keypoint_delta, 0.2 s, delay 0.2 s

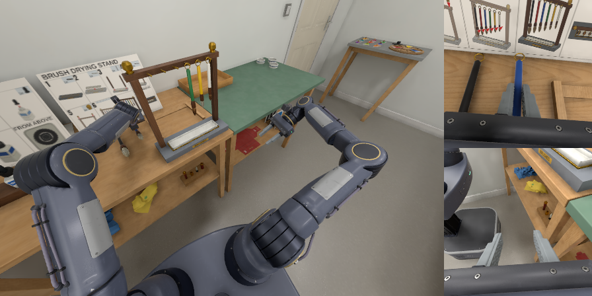R 207 508 506, -74 60 -30, -40 -5 92, 50. L -461 490 592, -44 70 56, 78 -1 63, 12. Base. Camera 1381, 0 75 66, 100 0 0

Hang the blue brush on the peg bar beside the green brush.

R500500500 L506433430475489494498492506 B500500500
